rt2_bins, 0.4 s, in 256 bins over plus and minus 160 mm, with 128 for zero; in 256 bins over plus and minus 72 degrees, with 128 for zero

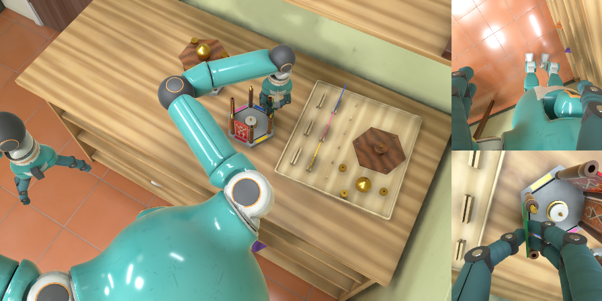R 360 -491 127, 1 3 -100, 48 88 3, 0, tips 0 -8 145, 12 7 146, -12 6 146. L 300 146 377, 0 0 -100, 0 -100 0, 126, tips 0 75 145, 12 -74 147, -12 -74 147. Base. Camera -225 -51 1257, 41 -19 -89, -47 -88 -3

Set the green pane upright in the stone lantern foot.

0 131 134 127 128 128 128 255 128 128 128 128 128 128 128 128 128 128 128 128 128 128 128 0 128 128 128 128 128 128 128 128 128 128 128 128
